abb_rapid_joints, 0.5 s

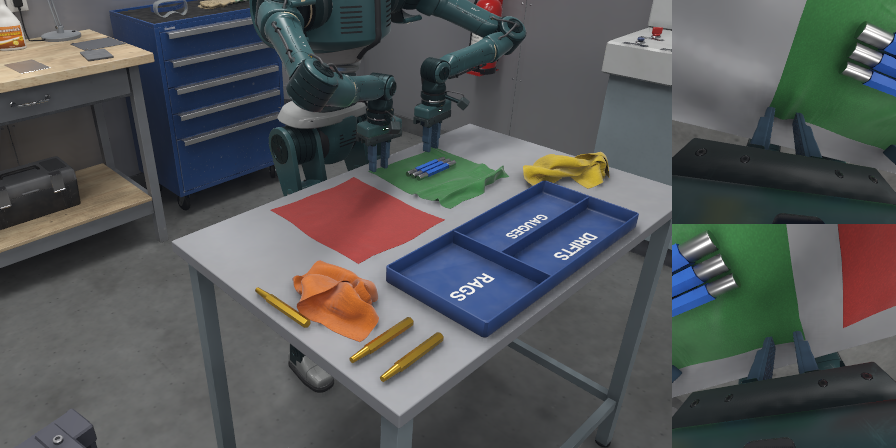R joints 72 26 -114 128 -122 76 116, 236 -68 13, -1 1 -100, -12 -99 -1, 27. L joints 58 43 -100 134 -130 84 100, 243 130 13, 1 0 -100, 9 -100 1, 27. Torso joints 470. Base. Camera 1262 -1114 665, -66 57 -49, 66 75 -2
T_ROB_R: MoveAbsJ [72.3,26.0,-113.6,128.2,-122.0,76.2,116.4], vmax, fine, tool0;
T_ROB_R: g_MoveTo 26.9;
T_ROB_L: MoveAbsJ [57.8,43.5,-100.3,133.8,-130.2,83.9,99.7], vmax, fine, tool0;
T_ROB_L: g_MoveTo 26.8;
Set_torso [469.6];
Set_base [0.0,0.0,0.0];

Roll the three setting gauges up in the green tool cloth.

T_ROB_R: MoveAbsJ [71.9,26.4,-113.8,128.2,-122.6,75.6,116.2], vmax, fine, tool0;
T_ROB_R: g_MoveTo 26.4;
T_ROB_L: MoveAbsJ [57.7,43.6,-100.3,133.5,-130.1,83.5,99.3], vmax, fine, tool0;
T_ROB_L: g_MoveTo 26.6;
Set_base [-0.2,0.0,0.0];
